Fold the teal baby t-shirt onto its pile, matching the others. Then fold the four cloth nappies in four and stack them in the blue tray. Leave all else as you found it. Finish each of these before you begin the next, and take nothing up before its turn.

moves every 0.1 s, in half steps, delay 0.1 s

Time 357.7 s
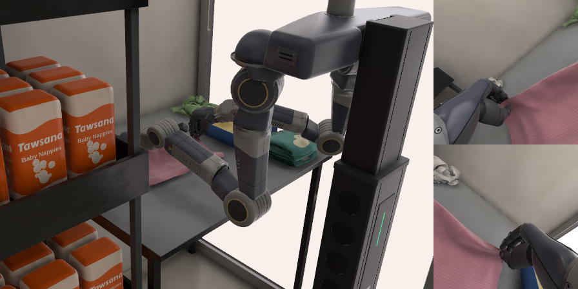C525 R492675629475594523431466564000t517543622i522557626m504555625r487551621l472553609e599658599 L443676581476594525564534431000t516456621i520442624m504442624r488445622l473443609e527661501

R498516504494500495500 L502516498494500495500
R498516504496500496500i498486495 L502518498494500495500
R498516502496500496500 L502516500496500496500
R498516502496500496500m501495498 L502516498496500496500
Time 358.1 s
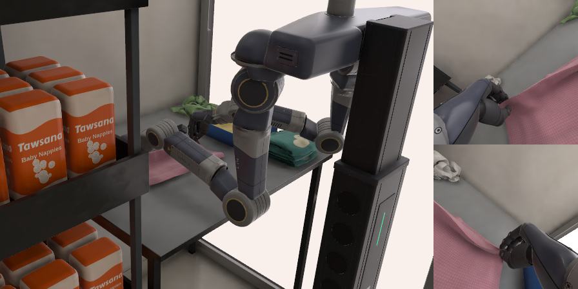C525 R491679630478595521430470565000t517544623i522558626m504555625r487551621l472552609e598657600 L444679581479595522565531431000t516456621i520442624m504442624r488445622l473443609e526661501

R500514502495500493500t501518492 L502514498493500493500
R502510498491500491500r500499500 L502510498489500491500
R502508498489500489500l500499500 L504506498489500491500
R502508498487500489500e483486530 L504506496489500489500
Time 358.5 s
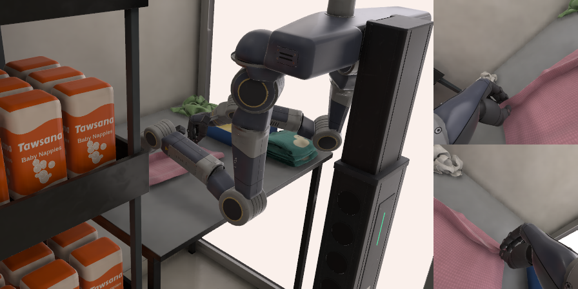C525 R491682630483597516429476566000t517544623i522557626m504554625r487550621l472552609e596656603 L444682580484597517567523429000t516456621i520442624m504442624r488445622l473443609e524661502

R504506496487498489500m500494497 L504506496487500489500
R504506496489500487500 L504506496487500489500
R502504496491500489500t500515493i498488495m500496498r500501500l500501500 L502504498491500491500
R502502498t499506497i499492497m500498499r500503501l500503500 L500502500494500495500
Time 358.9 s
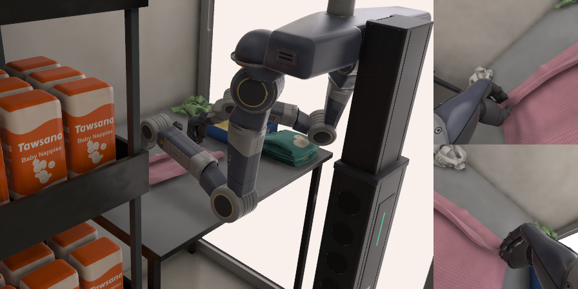C525 R492684629492599508427489568000t517544623i522557626m504554625r487550621l472552609e592654608 L445684579492599508568511428000t516456621i520442624m504442624r488445622l473443609e518660504

R502500500498500498500t498492501i499502499m500506500r500508500l500511500 Lt501493498i500507498m500502500r500499500l500499500
R502500500498500498500t498491502m500505501r500509500l500509500 L502500500498500498500t500501500i500503499m500500501r500497500l500497500
R500500502498500498500t498485502i500508500m500511501r501508499l500511500 Lt499513503i500494501m500494501r500491500l499490500
Rt499490501i500506500m500506501r500507500l500505500 L500498502498500498500t499513503m500495501r500494500l500495500
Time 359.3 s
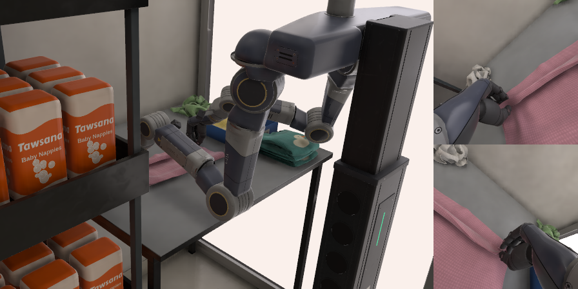C525 R492684629495600505427493568005t515538624i521558625m504558625r487556621l472560609e591653610 L445684579495600505568507427000t516456621i521442625m504441625r488444622l473442609e516660505

R500498500498500498500t500491500i500508500m500508500r500509501l500508500 Lt499517503i501489501m500491501r500490500l500492500
R500498500t501496500i500504500m500504500l500505500 L500500500498500498500t500509501i501494500m500495500r500494500l500495500
R500498500498500500500t501494500i500507500m500507500r500508500l500508500 L500500500t500508500i500493500m500493500r500492500l500491500
R500500500498500500500t500496500i500504500m500504500l500504500 L500498500498500498500i500496500m500496500l500495500
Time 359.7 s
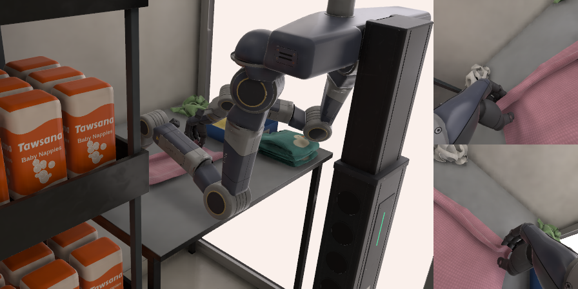C525 R491684629497600504427495568025t515527624i521567625m504567625r488566622l472569609e590652611 L445685580497600504569505427025t515473625i521433625m504433626r488433622l472433609e515660505

R500500500498500498500t500493500i500507500m500507500r500507500l500507500 L500498500t500507500i500494500m500494500r500493500l500493500
R500498502498500498500t500492500i500507500m500507500r500508500l500508500 L500500502498500500500t500508500i500493500m500493500r500492500l500492500
R500488502i500506500m500506500 L500490500i500494500m500494500
R502474500 L502472500
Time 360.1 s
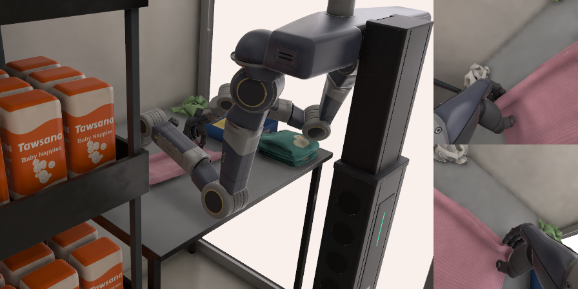C525 R491684630498600502427497568040t515520625i521574625m504574625r488575622l472577610e589651612 L444685580498600503569503427039t515480624i521426625m504426625r488425622l472424610e513659506

R502462498 L502460498
R502458498l500499500 L502458498r500501500
R496464496500492500500t500499500i500501500m500501500l500501500 L506464497500510500500t500501500i500499500m500499500r500499500l500499500
R491472491500480500500l500500499 L517472496500522500500i500499500r500500499
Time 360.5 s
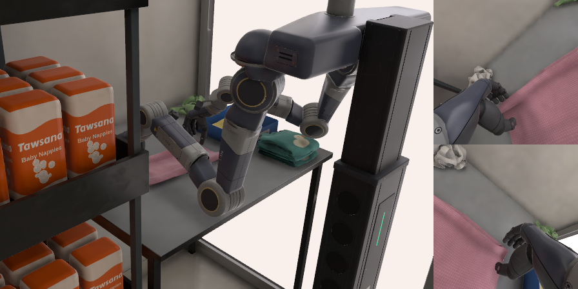C525 R491677630498600502427497568047t515516624i521577625m504578625r488578621l472580609e587650614 L444678580498600502569503427046t515484624i521423625m504423626r488422622l472420609e511659507

R489474489500474500500r500501500l500501500 L523476494500530500500t500501500r500499500
R487476489500472502500 L527476493500534500500
R487476489500470502500t500499500i500501500m500501500r500501500l500501500e498484524 L525476492502534500500t500501500i500499500m500499500r500499500l500499500
R487476489500470502500 L525476492502532500500
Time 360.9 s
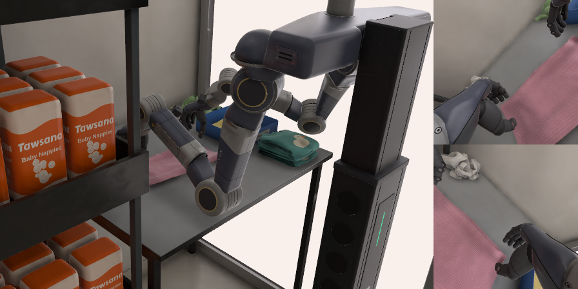C525 R488672628497600502416497554048t515515624i521578625m504578625r488579621l472581609e586648617 L449672579498600503552503415048t515485624i521422625m504422626r487421621l472419609e509659507

R487476491502472502500t500499500r500501500l500501500 L525476494502532500500t500501500r500499500
R487476489500472500500 L525476494500532500500
R487476489500470500500t500499500i500501500m500501500r500501500 L527476493500532500500t500501500i500499500m500499500l500499500
R487476489500470502500 L527476493502532500500e476494496
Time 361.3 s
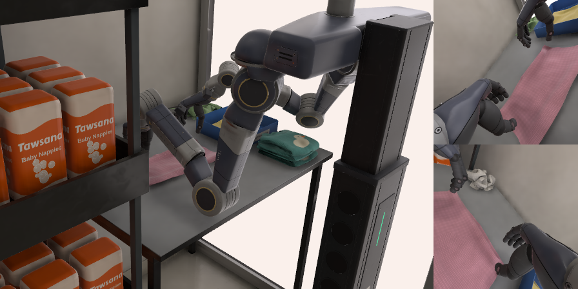C525 R485667625497600501406496534050t515515625i521579625m504579625r487580621l472582609e585644622 L454667578498600504530504405049t515485624i521421625m504421626r487420621l472419610e507658506

R489476489500472502500t500499500i500501500r500501500l500501500 L525476492502534500500t500501500i500499500r500499500e474492495
R489476489500472502500 L525476492500534498500
R491482491500480502500 L519482496500524498500
hold
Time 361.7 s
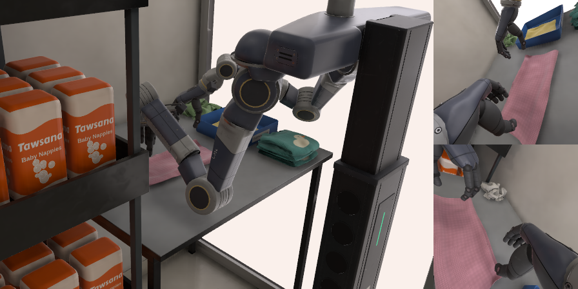C525 R482662623495600501401495512051t515514625i521580625m504580625r487581621l472583609e583640626 L459662577499600505504505400051t515486624i521420625m504420626r487420621l472418610e503657506

R500498498500498500500
L502498498500500500500
hold
Re497506492
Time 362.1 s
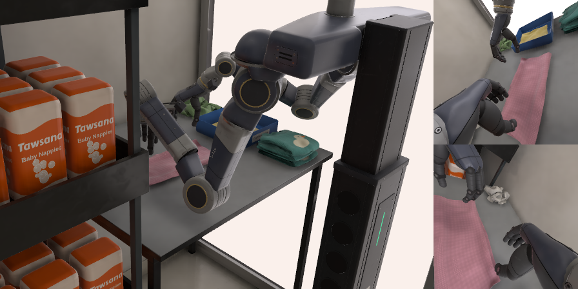C525 R481661623495600500400495509051t515514625i521580625m504580625r487581621l472583609e582640626 L460661577500600505500505400051t515486624i521420625m504420626r487419621l472418610e502656506

Re490520475
Re486528460
Re484528456
Re484524458
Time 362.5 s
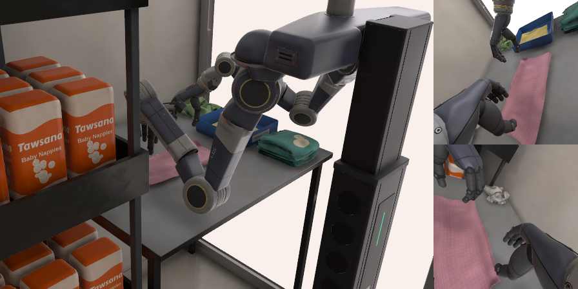C525 R481661623495600500401495509051t515514625i521580625m504580625r487581621l472583609e580643621 L460661577500600505500505400051t515486624i521420625m504420626r487419621l472418610e502657506

Re484520460
Re482516460
Re482514460
hold
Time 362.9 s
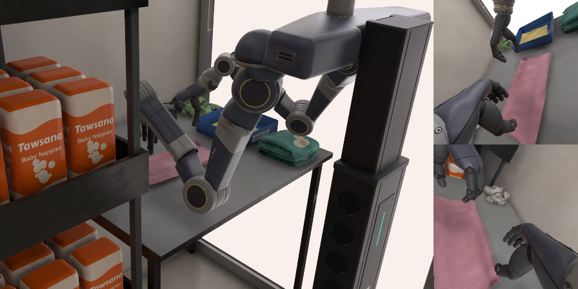C525 R481661623495600500400495509051t515514625i521580625m504580625r487581621l472583609e577648612 L460661577500600505500505400051t515486624i521420625m504420626r487419621l472418610e502656506

hold
hold
Re495502491
Re488506477
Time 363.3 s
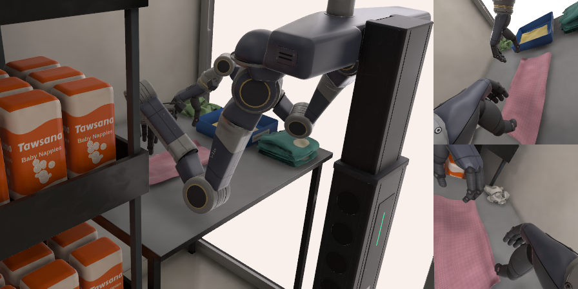C525 R481661623495600501400495509051t515514625i521580625m504580625r487581621l472583609e576649609 L460661577500600505500505400051t515486624i521420625m504420626r487419621l472418610e502656506

Re485508468
Re483508468
Re483506468
Re483504468
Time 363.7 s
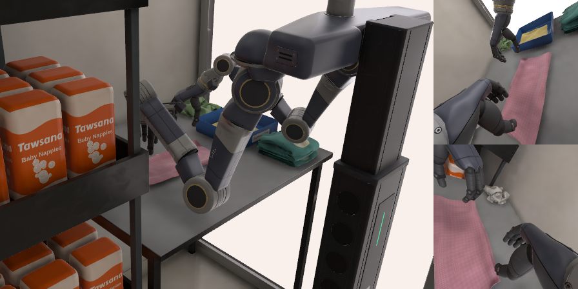C525 R481661623495600500400495509051t515514625i521580625m504580625r487581621l472583609e573651603 L460661577500600505500505400051t515486624i521420625m504420626r487419621l472418610e502656506

Re483502468
Re483502470
hold
hold
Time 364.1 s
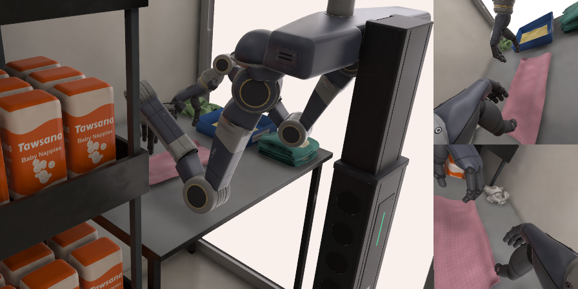C525 R481661622495600500400495509051t515514625i521580625m504580625r487581621l472583609e570651596 L460661577500600505500505400051t515486624i521420625m504420626r487419621l472418610e502656506

hold
R493508491500486500500t500499500i500501500m500501500 L516508506500512500500t500501500i500499500m500499500r500499500l500499500
R484516482500472500500r500501500l500501500 L527518511500524502500
R480520480500468500500 L533522513500530502500t500501500
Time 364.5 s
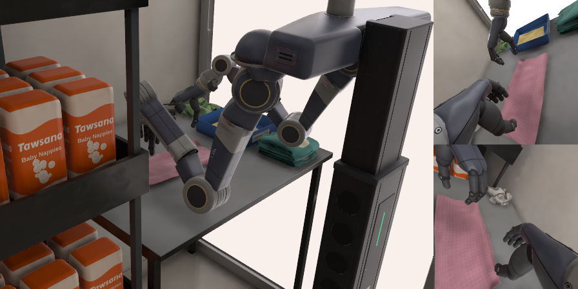C525 R480662621496600500400496501052t515513625i521580625m504580625r487581621l472583609e569651596 L462662577500600505494505400052t515487624i521420625m504420626r487419621l472417610e502656506

R480520480500468500500t500499500i500501500m500501500r500501500 L533520513498530500500t500501500i500499500m500499500r500499500l501499500
R480520478500468500500r500501500 L533520513498530500500
R480520480500466500500t500499500i500501500m500501500r500501500l501501500 L533520513500530500500t500501500i500499500m500499500r500499500
R480520480500466500500t500499500 L533520513500528500500
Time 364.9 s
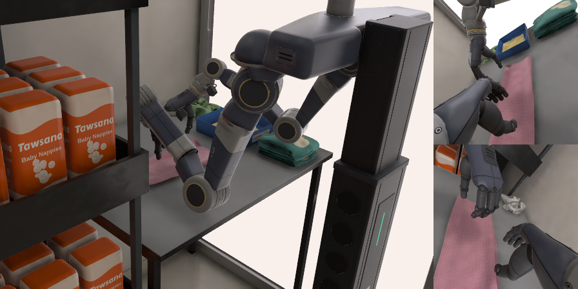C525 R475667617496600499403496477054t515513625i521581625m504581625r487582621l472584609e566649598 L469667581501600504471504404054t515487624i521419625m504419626r487418621l473416610e502656507

R480518480500468500500t500499500i500501500m500501500r500501500l500501500 L533520513500528500500t500501500i500499500m500499500r500499500l500499500
R478520478500468500500t500499500 L533520513500530500500t500501500
R478520478500468500500t500499500i500501500m500501500r500501500 L533520513500530500500t500501500i500499500m500499500r500499500
R480520478500468500500 L533520513500528500500t500501500
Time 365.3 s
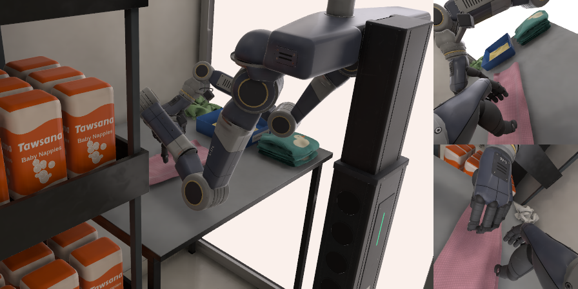C525 R470672612497600498412497453056t515512625i521582625m504582625r487583621l472585609e561645601 L475672584502600504451504413055t515488624i521418625m504418625r487417621l473415609e501656508

R480520480500468500500t500499500i500501500m500501500r500501500l500501500 L531520513500528502500t500501500i500499500m500499500r500499500l500499500
R480520480500468500500t500499500 L531520513500530502500
R482516480500470500500 L531518511498528500500
R489510487500482500500 L520510506498516500500
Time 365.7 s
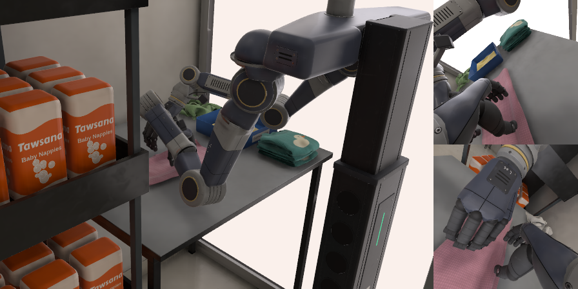C525 R465677608498600498426497433057t515511625i521583625m504583625r487584621l472586609e555640603 L482677587502600503433503426057t515489624i521417625m504417625r487416621l473414609e500655510

L508502503
hold
R504498498500500502500
hold
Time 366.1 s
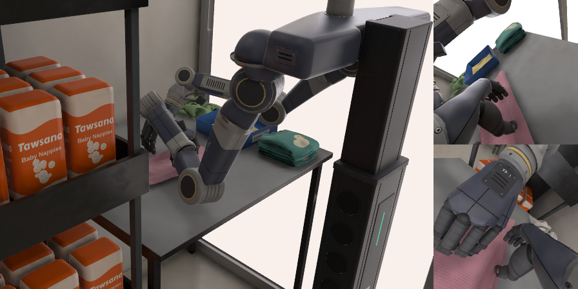C525 R464677607498600498429497429058t515511625i521583625m504583625r487584621l472586609e552637603 L484678587502600502430503429057t515489624i521417625m504417625r487416621l473414609e499655511

hold
R502510500 L502510498
R502522500 L502522498
R502526498 L502526498
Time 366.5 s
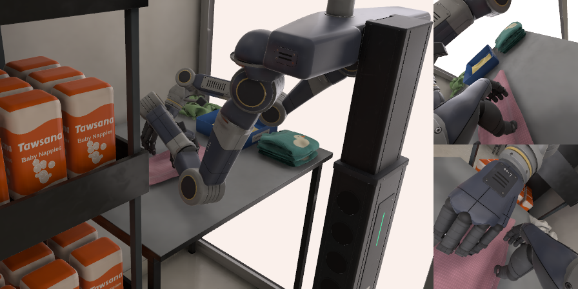C525 R464679607498600498429497429058t515511625i521583625m504583625r487584621l472586609e553637603 L483679587502600502430503429057t515489624i521417625m504417625r487416621l473414609e499655510

R502524498 L502526500
R502524500 L502526500
R504522500 L502524500
R502514500 L502514498
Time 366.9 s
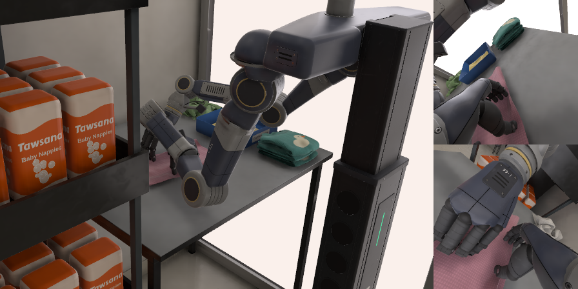C525 R464685607498600497429497429058t515510625i521583625m504583625r487584621l472586609e553638603 L483685587502600502430503429057t515489624i521417625m504417625r487416621l473414609e501656509

hold
R504510500i500499500r500497500l500497500 Lt501499500i500501500r500504500l500503500
Rt501509499i500495500m500498499r500494500l500493500 Lt501493500i500504500m500502500r500507500l500507500
Rt501518498i500491499m500495499 L502508500t501487499i500507500m500504499r500506500
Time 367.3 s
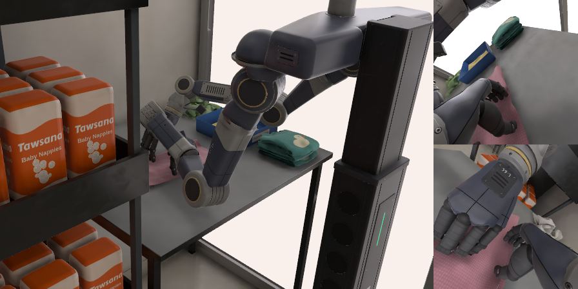C525 R464685607498600498429497429058t515510624i521582625m504583625r487582621l472584609e553638603 L483685587501600502430502429056t514489624i521418625m504417625r487418621l473416610e501656509

Rt502524496i500488499m500493499r500496500l500496500 Lt501483498i500508499m500505499
Rt501521497i500489499m500493500r500496500l500496500 Lt502482498i500508499m500506499r500503500l500503500
Rt501510499m500494500r500494500l500494500 Lt502489499i500507499m500505500r500505500l500505500
Rt500500501m500495500r500492500l500493500 Lt501497500m500504500r500506500l500506500
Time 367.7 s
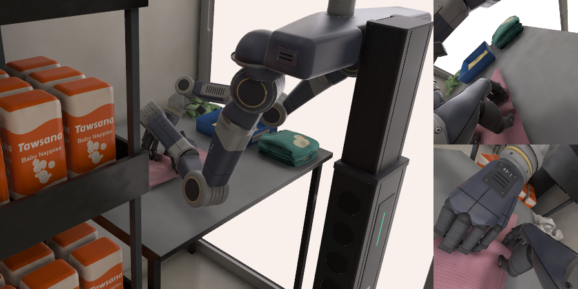C525 R464685607498600498429497429025t516533621i521570624m504576624r487576621l472577609e553638603 L483686588501600502430502429033t515473622i521426624m504423624r487424621l473422610e501656509

Rt499496502m500496501r500492500l500493500 Lt500502501m500503501r500506500l500506500
Rt499495502i500500501r500494500l500495500 Lt500503501i500501501
Rt499494502i500501501r500498500l500498500 Lt500504502
Rt499491502i500504501m500501500r500504500l500503500 Lt500507502i500498501m500499501r500497500l500497500
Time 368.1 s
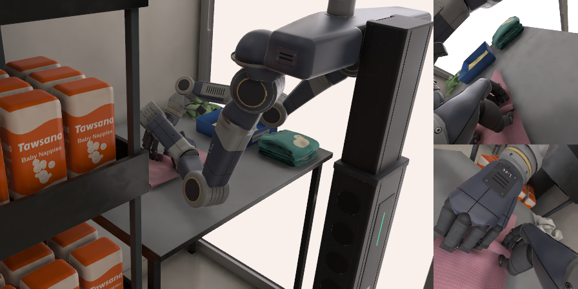C525 R464685606497600498429496429023t516532622i521568625m504572625r487567621l472569609e553638602 L484685588502600502430503429028t515471623i521429625m504427625r487431621l472429610e501656509

Rt499487502i500508501m500504501r500509500l500508500 Lt500510501i500495500m500497500r500493500l500493500
Rt499486502i500508501m500505501r500509500l500509500 Lt500512501i500494500m500496500r500493500l500492500
Rt500486501i500507500m500505500 Lt500512501i500495500r500495500
Rt500487501i500505500m500504500 Lt501511501i500496500m501497500
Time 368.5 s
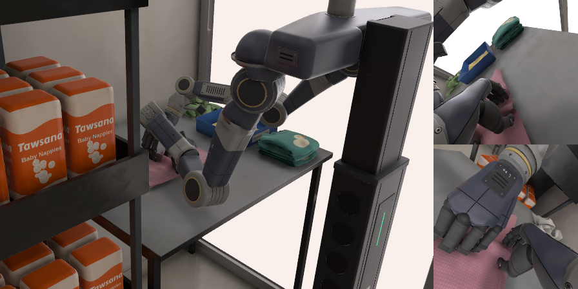C525 R464685607497600498429496429036t515525624i521575626m504575626r487576622l472578609e553638602 L484685588502600502430503429037t514477623i521425625m504424625r487424622l472422610e501656509

Rt500488501i500501500 Lt501511501
Rt500489501m500501500 Lt501510501
Rt500501501i500498500m500499500r500495500l500495500 Lt501499500i500501500r500505500l500505500
Rt501513498i500494499m500496499 Lt501489499i500505500m500503500
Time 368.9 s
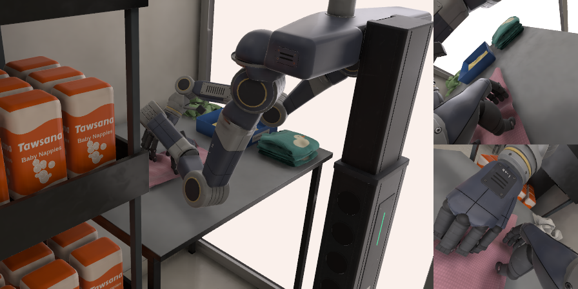C525 R464685607497600498429497429046t515516624i521577626m504578625r487577621l472579609e553638603 L484685588501600502430502429045t514482624i521422625m504422625r487423621l472421610e501656509

Rt502522496i500490498m500494499 Lt502481497i500509499m500505499
Rt502524494i500490498m500494499 Lt502480496i500510499m500505499
Rt502518495i500491498m500494499r500498500l500498500 Lt502485497i499509499m500505500r500502500l500502500
Rt500507499i500495500r500496500l500496500 Li500507499m500505500r500504500l500504500
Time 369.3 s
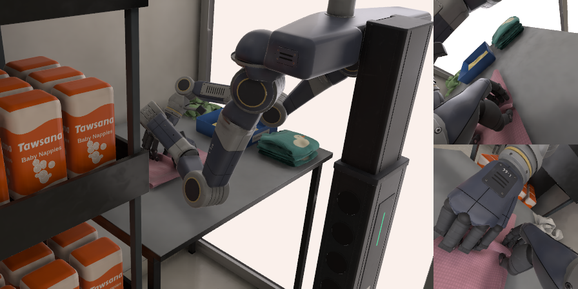C525 R464686607498600498429497429017t517538620i521568624m504572624r487572621l472574609e553638603 L484686588502600502430503429021t516464621i521430624m504427624r487428621l472425610e501656509

Rt499498502i500499500r500495500l500495500 L502504496500500500500t500499501i500504500r500505500l500505500
Rt499493503i500501501m500499501r500495500l500495500 Lt500503502i500502500r500504500l500505500
Rt499493503r500498500l500498500 Lt500504502i500500501l500503500
Rt499490503i500503501m500500501r500501500l500501500 Lt500508502i500499501m500500501r500499500l500499500
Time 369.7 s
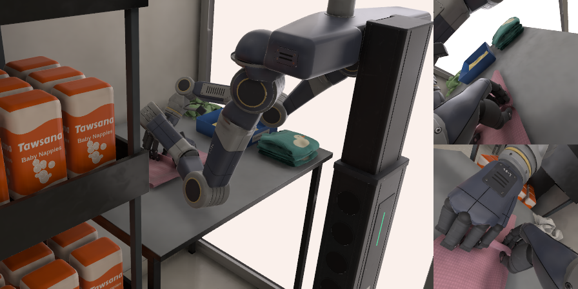C525 R464685607497600497429496429014t516539621i521565624m504569624r487566621l472568609e553638602 L484686587502600503430504429016t515463622i521433624m504431624r487433621l472431610e502656509

Rt499487503i500503501m500499501 Lt500512502m500501501
Rt498486503i500503502 L500506498t500512502i500499501m499502501
Rt499493502i500503501m500501501r500497500l501497500 Lt500505502i500498501m500499501r500504500l500504500
Rt500505499i500498499m500499499 Lt500495500i500502500m500500499
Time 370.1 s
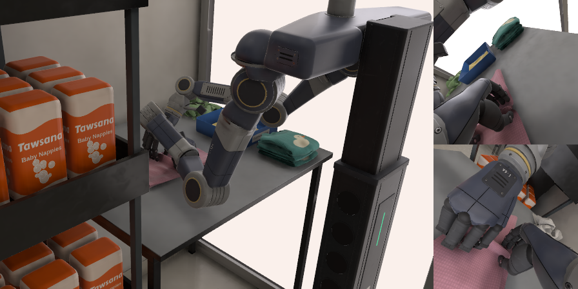C525 R464685606497600498429496429024t515530623i521568625m504569625r487568621l472570609e553638602 L484685587502600503430504429023t515471623i521433625m504432625r487432621l472430610e502656509

Rt501516496i500492498m500496499 Lt501487497i500506498m500502499
Rt502521493i500489497m500495498l500499500 Lt502482494i500510497m500505498r500502500
Lt502486495m500504499
Rt500508498m500497500r500498500l500498500 Lt501491497i500506499r500501500l500501500
